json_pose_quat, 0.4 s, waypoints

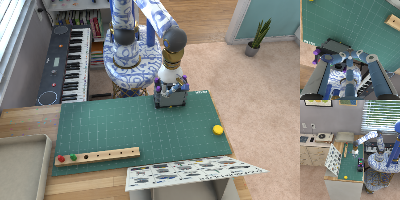R 442 154 210, 1 0 -100, -11 -99 0, 6, tips 0 -10 146, 10 5 146, -10 5 146. Base. Camera 959 6 873, -59 9 -81, 12 99 2
{"arm": {"position": [0.442, 0.154, 0.210], "rotation": [0.001, 0.999, -0.053, 0.005], "gripper": 0.006, "thumb": [0.000, -0.010, 0.146], "index": [0.010, 0.005, 0.146], "middle": [-0.010, 0.005, 0.146]}, "base": [0.000, 0.000, 0.000]}

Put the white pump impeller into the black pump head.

{"arm": {"position": [0.357, 0.165, 0.225], "rotation": [0.002, 0.999, -0.053, -0.001], "gripper": 0.000, "thumb": [0.000, -0.001, 0.141], "index": [-0.003, -0.001, 0.138], "middle": [0.003, -0.002, 0.138]}}
